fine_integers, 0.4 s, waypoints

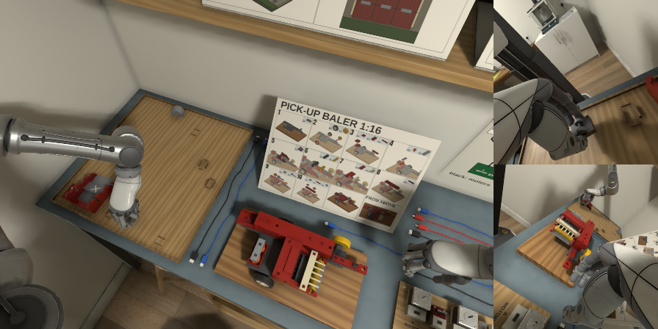R 632 -249 149, 0 1 -100, -23 97 1, 40, tips 14 23 134, 25 79 135, 6 79 135, -11 79 131. L 335 458 51, 0 1 -100, 89 45 0, 23, tips 15 -31 134, 25 -69 135, 7 -70 135, -11 -47 60. Base. Camera 274 -42 852, 42 35 -84, 61 -79 -2
63213,-24868,14868,3670,-31196,-85,3954,1402,2298,13425,2491,7865,13548,625,7878,13501,-1128,7948,13147,33518,45771,5095,-16481,-26690,-72,2294,1532,-3080,13402,2549,-6948,13543,698,-7040,13492,-1069,-4689,6036,0,0,0

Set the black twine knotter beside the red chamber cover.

63270,-24915,14826,3669,-31196,-99,3974,1413,2284,13362,2478,7873,13488,624,7931,13501,-1127,7954,13144,41442,32306,11124,-17396,-26022,-43,819,1633,-4721,12977,2443,-6009,13250,655,-6283,13212,-1067,-4626,6046,-3,1,2
